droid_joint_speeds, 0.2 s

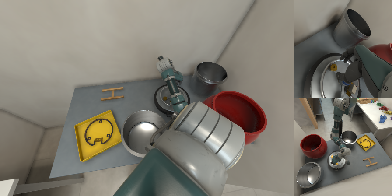R joints 2 27 34 99 -17 -111 78, 308 -574 144, 0 0 -100, -51 -86 0, 40, tips 15 19 124, 23 74 125, 6 75 125, -10 40 66, -21 39 59. Torso joints 774. Base. Head -48 56. Camera 99 -58 733, 37 -41 -83, -74 -67 0

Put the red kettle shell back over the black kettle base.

[0.01, 0.01, 0.00, 0.01, 0.00, -0.02, -0.01, 0.58, 0.000, 0.000, 0.000, 0.000, 0.000, 0.000, 0.000, 0.000, 0.000, 0.000, 0.000, 0.000, 0.000, 0.000, 0.000, 0.000, 0.000, 0.000, 0.00, 0.00, 0.00]
